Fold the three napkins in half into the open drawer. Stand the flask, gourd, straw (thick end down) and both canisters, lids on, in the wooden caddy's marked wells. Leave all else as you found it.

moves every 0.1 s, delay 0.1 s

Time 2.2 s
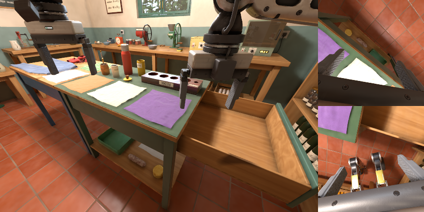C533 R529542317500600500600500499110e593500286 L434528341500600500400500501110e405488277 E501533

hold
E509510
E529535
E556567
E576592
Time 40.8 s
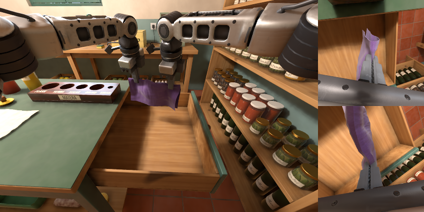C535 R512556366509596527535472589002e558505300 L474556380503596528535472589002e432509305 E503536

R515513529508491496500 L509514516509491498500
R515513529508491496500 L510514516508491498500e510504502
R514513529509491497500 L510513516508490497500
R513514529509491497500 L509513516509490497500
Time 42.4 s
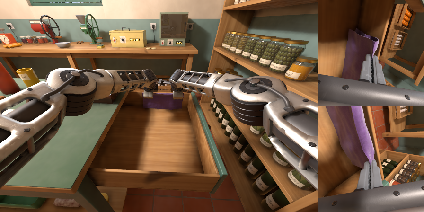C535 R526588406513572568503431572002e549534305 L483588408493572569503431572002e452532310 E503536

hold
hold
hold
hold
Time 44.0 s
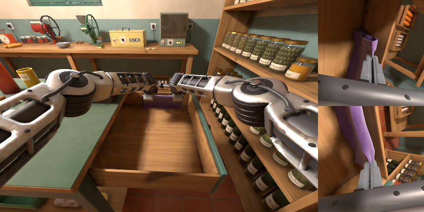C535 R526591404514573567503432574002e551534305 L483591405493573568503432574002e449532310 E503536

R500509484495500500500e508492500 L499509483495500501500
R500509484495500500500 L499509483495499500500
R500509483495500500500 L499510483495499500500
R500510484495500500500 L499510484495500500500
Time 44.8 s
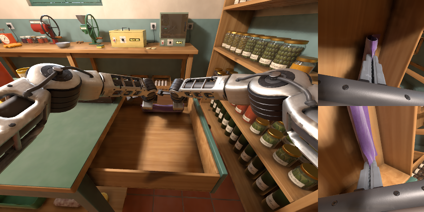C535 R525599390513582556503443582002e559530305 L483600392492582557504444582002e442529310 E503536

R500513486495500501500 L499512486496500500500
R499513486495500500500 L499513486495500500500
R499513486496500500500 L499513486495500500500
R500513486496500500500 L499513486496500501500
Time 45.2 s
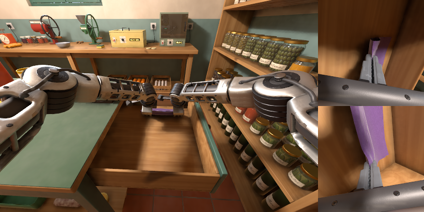C535 R525605384512585550503449586002e561531305 L482605385492586551504449586002e440530310 E503536

R500514487495500500500 L499514487496500501500
R500514487495501500500e500503500 L499514487496500500500
R500512488496501500500e499500500 L499512488496500500500
R500509490497500500500 L499509490497500500500
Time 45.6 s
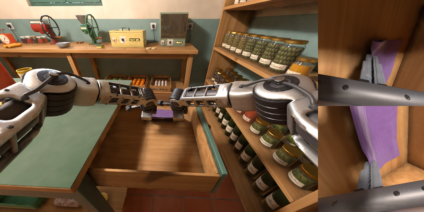C535 R525611378512589545504455589002e562533305 L482611380492589546504454589002e439532310 E503536

R500507493 L499507493497499500500
hold
hold
hold
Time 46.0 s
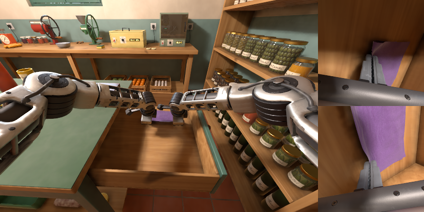C535 R524614375512590542504457590002e563533305 L482615376491590542503458591002e438533310 E503536

R500500500
hold
R500500500499500500520 L500500500500500501520
hold
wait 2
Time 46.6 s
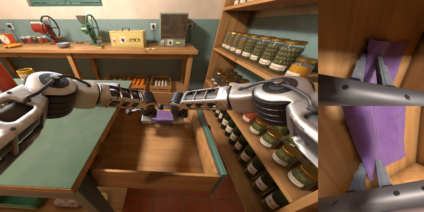C535 R525614375512590541504458591022e562533305 L482614377491590542504458591022e439533310 E503536

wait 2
R500500498 L500501497
R499500493 L500500492
R499499488 L499500487500501500500
R499499486 L499500486
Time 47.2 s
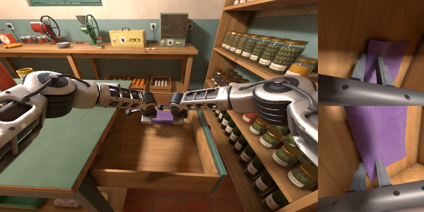C535 R524614374512590541504458591022e563533305 L482614375491590542504458591021e438533310 E503536

R499498486 L499499487e495491499
R500498487 L499498487
R499496488499500500500 L499495488
R499493490498500500500 L499493491499500500500
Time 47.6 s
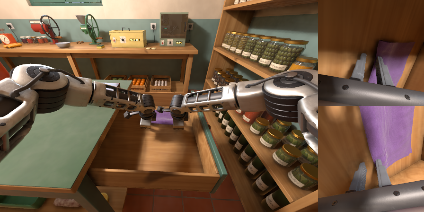C535 R524613368512590542504458591022e566529304 L481613369491590543504458590022e435529309 E503536

R499491492497500500500 L500491493498500500500
R500489494497500500500 L500489494497500500500
R499488494497500500500 L500487494496500500500
R500487495497500500500e501490499 L500487495497500500500
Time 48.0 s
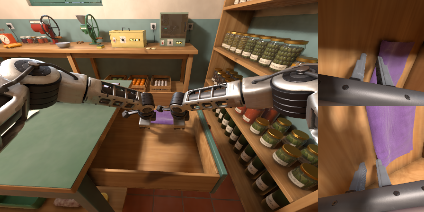C535 R524610364512591538504461592022e568527304 L481610366491591540504460591022e433526309 E503536

R500487495497500500500e502489498 L501487495497500500500
R500487495497500500500 L500487495497500501500
R500485495496500501500 L500485495496500500500
R500480494495500501500 L499480494495500499500
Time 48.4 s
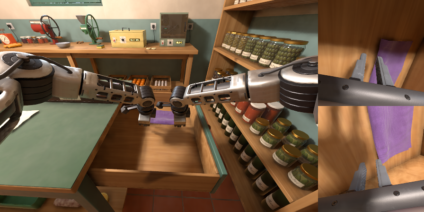C535 R524604362512593534504465594022e569523303 L481604363491593536505464593022e431523308 E503536

R499475492494500501500 L499474492494500499500
R499468491493500502500 L500468490493501499500e495484496
R500463489491500503500 L500464489491501499500e496482495
R499460488491500503500 L500460488490500498500e495482494
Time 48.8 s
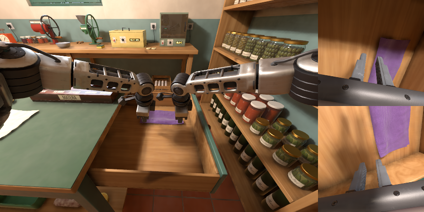C535 R524593358510596526504473596022e572518302 L481593360492596528504472596022e429517307 E503536

R499459488490499503500 L499459487490500498500e495483494
R499458488490499502500 L499458487490500499500
R499461488491500502500 L500462489491500499500
R499469490493500502500e498487496 L500469490493501499500
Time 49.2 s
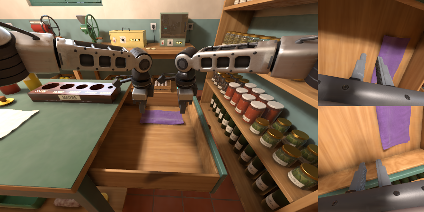C535 R523575353506599512504487599022e574511299 L481576355495599514504487599022e427510304 E503536

R500479494495500502500 L499478493495501499500
R500489497 L500489497
R500497499499500500500
hold
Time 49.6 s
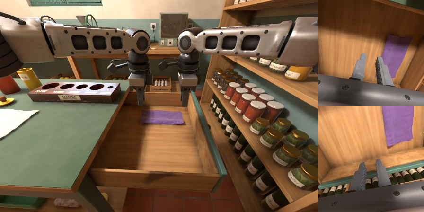C535 R523565350503600505504495600022e574507298 L481565352496600506505494600022e427507303 E503536

hold
R497498499500503500528 L498498503499502500528
R493495497500507500500 L495495506499506500500
R488491495499511501500 L493492509499510500500
